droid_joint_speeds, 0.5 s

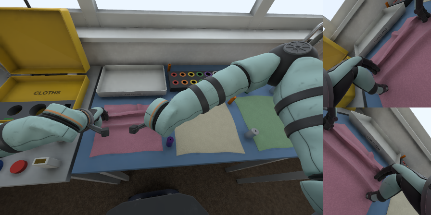R joints 107 44 -93 127 84 -103 148, 460 -37 15, -6 0 -100, 100 -5 -6, 42, tips 13 13 105, 18 66 105, 4 69 105. L joints 62 63 -49 137 77 -111 113, 467 160 15, -6 1 -100, -100 5 6, 40, tips 12 -13 105, 18 -66 105, 3 -67 106. Torso joints 115. Base. Head -8 38. Camera 236 -11 442, 55 -11 -83, -13 -99 4

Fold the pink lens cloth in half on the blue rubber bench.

[0.02, -0.02, -0.02, 0.06, 0.02, -0.04, 0.08, 0.52, 0.000, 0.000, 0.000, 0.002, 0.000, 0.000, 0.000, -0.008, 0.000, -0.01, 0.02, -0.01, 0.07, 0.00, -0.03, 0.07, 0.52, 0.000, 0.000, 0.000, 0.000, 0.000, 0.000, 0.001, 0.005, 0.000, 0.000, 0.000, 0.000, 0.000, 0.00, 0.00]
